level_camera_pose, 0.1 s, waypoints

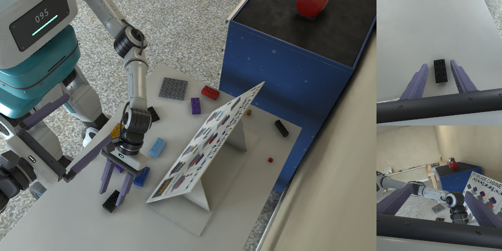R -216 697 498, 59 7 80, 73 37 -57, 128. L -191 1010 450, -33 82 -47, -83 0 56, 55. Base. Camera 1824, 3 82 57, 100 -4 0
R446674375559507580573537443128 L452752362467582453417500556055 B500500500

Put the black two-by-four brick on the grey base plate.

L452759362467582452417500556055
